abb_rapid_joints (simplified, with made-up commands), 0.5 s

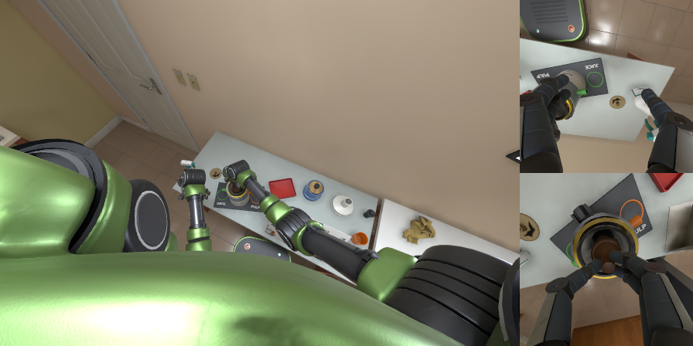R joints -51 24 56 15 -47 155, 422 231 219, -5 -7 -100, -35 -93 8, 10, tips 0 -14 145, 12 12 146, -12 12 147. L joints 25 -20 115 -34 -73 -120, 319 399 276, 0 0 -100, 15 99 0, 103, tips 0 60 146, 12 -60 147, -12 -60 147. Torso joints 818. Base. Camera 94 16 1116, 43 10 -90, 22 -97 0
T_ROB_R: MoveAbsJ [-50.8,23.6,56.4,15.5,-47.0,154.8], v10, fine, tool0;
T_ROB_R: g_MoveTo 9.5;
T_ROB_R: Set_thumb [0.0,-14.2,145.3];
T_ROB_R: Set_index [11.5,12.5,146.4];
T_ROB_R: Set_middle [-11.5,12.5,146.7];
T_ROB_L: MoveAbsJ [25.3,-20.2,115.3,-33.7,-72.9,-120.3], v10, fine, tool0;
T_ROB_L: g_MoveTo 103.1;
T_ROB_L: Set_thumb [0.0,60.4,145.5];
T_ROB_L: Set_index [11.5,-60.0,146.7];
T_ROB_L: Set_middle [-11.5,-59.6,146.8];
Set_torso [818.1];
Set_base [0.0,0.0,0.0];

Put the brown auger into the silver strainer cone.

T_ROB_R: MoveAbsJ [-50.8,24.8,50.9,16.7,-42.7,153.0], v50, fine, tool0;
T_ROB_R: g_MoveTo 0.0;
T_ROB_R: Set_thumb [0.0,-4.7,141.9];
T_ROB_R: Set_index [11.5,4.8,143.6];
T_ROB_R: Set_middle [-11.5,3.9,143.7];
T_ROB_L: g_MoveTo 103.5;
T_ROB_L: Set_thumb [0.0,60.6,145.5];
T_ROB_L: Set_index [11.5,-60.1,146.8];
T_ROB_L: Set_middle [-11.5,-60.3,146.6];
Set_base [0.1,0.0,0.0];
